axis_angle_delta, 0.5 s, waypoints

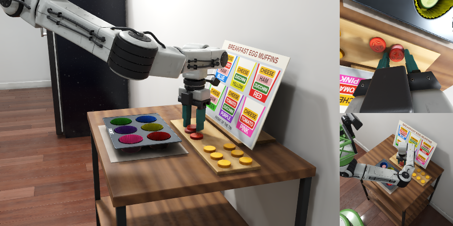R 792 100 36, 0 0 -100, -72 69 0, 44. Base. Camera 699 -1043 442, 1 95 -31, 100 -1 0

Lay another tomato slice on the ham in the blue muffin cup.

position: -0.2 0.1 1.2; rotation: -0.36 -0.90 -0.24 0.1; gripper: 3.8
base: 0.0 0.0 0.0
